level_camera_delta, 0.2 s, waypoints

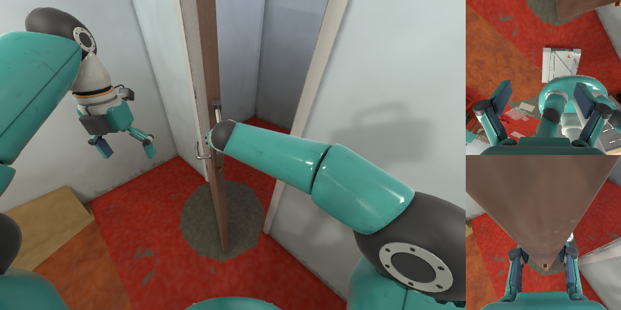R -60 321 462, -21 57 79, 97 0 26, 40. L -254 254 292, 0 100 0, 100 0 0, 96. Camera 1452, 0 65 76, 100 0 0

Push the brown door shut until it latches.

R504500502500500500490 L500500501
